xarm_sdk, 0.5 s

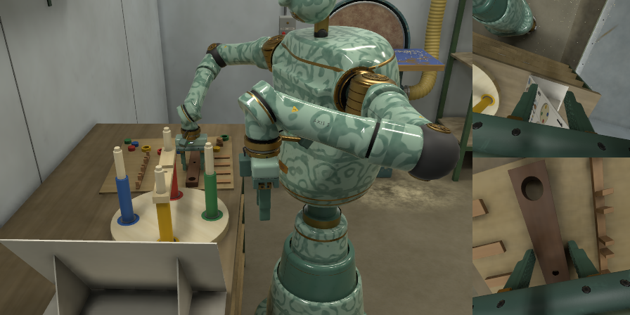R 342 -339 31, 0 0 -100, 94 -34 0, 54. L 378 372 294, -1 1 -100, 31 95 1, 44. Base. Camera 674 1038 769, -30 -84 -45, -94 35 -2
right.set_servo_cartesian([341.7, -338.9, 30.7, -179.9, 0.0, 70.3])
right.set_gripper_position(419)
left.set_servo_cartesian([377.9, 371.8, 294.4, 179.5, -0.7, 162.2])
left.set_gripper_position(341)
base.move(0.0, 0.0, 0.0)

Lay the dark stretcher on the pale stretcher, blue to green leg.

right.set_servo_cartesian([342.2, -338.4, 24.8, -180.1, -0.2, 70.4])
right.set_gripper_position(242)
left.set_servo_cartesian([377.9, 372.0, 294.3, 179.5, -0.7, 162.2])
left.set_gripper_position(345)
